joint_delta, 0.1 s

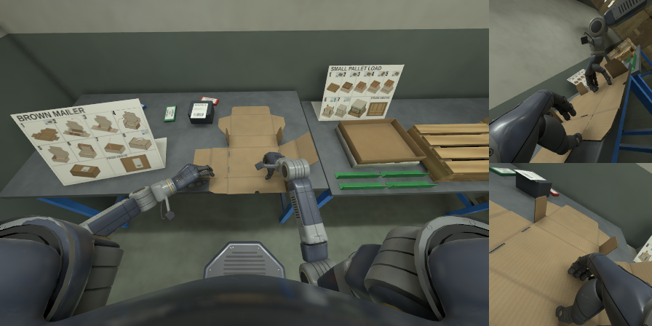R joints -44 3 34 102 2 -64 11, 471 -97 18, 3 20 -98, 100 2 3, 63, tips 15 7 124, 21 85 125, 4 85 125, -13 86 121, -28 88 109. L joints 90 56 -129 91 -10 33 48, 416 154 42, 40 -54 -74, -44 60 -67, 32, tips 16 -23 125, 24 -70 125, 6 -70 125, -10 -40 66, -21 -39 60. Torso joints 581. Base. Head 0 57. Camera 98 1 648, 54 0 -84, 0 -100 0

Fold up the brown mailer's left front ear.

R496486497481501530507498t501501501i500500500m501501501r500500500l500499500 L496501502499501498502499t501500500i500501501m500500500l500500500 T499 B500500500
